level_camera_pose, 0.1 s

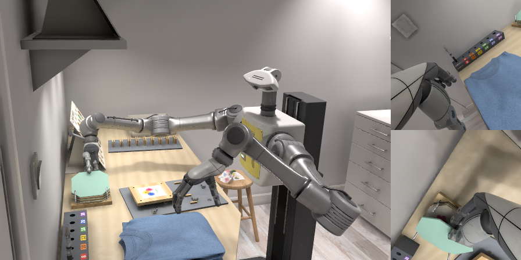R -440 681 1527, 27 27 -92, -7 96 26, 0, tips 17 42 135, 26 58 136, 6 58 135, -11 47 60. L 20 542 1010, 0 100 0, 96 0 27, 104, tips 9 10 133, 25 -112 135, 7 -113 135, -11 -113 131. Base. Camera 772, 1 30 95, 100 -2 0
R390670632527527408493596526000t500500500i500500500m500500500r500500500 L505636503500600500596500527104t500500500i500500500m500500500r500500500 B500500500

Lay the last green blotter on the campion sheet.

R390673632527527408493596526001t500499500m500501500r500499500
